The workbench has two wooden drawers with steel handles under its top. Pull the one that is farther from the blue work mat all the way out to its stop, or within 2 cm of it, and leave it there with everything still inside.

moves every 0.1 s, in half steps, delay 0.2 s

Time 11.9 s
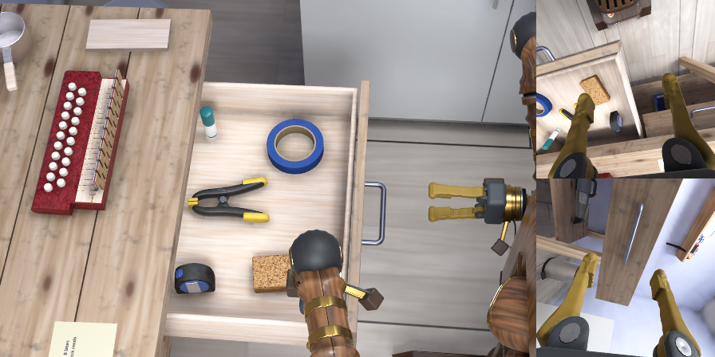C562 R550873432401509509491400501080e601824487 L499835367500600500491500400100e520766294

hold
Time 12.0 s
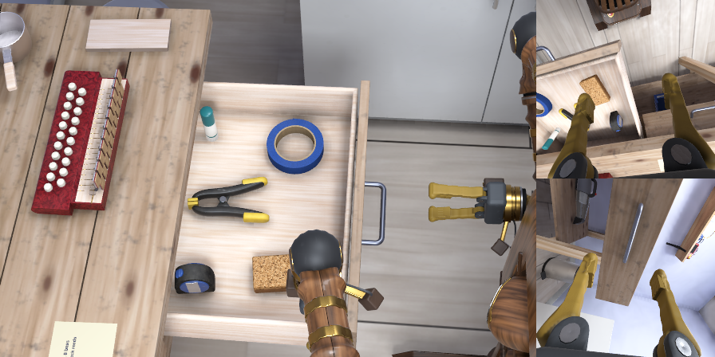C562 R550873432401509509491400501080e601824487 L499835367500600500491500400100e520766294

done
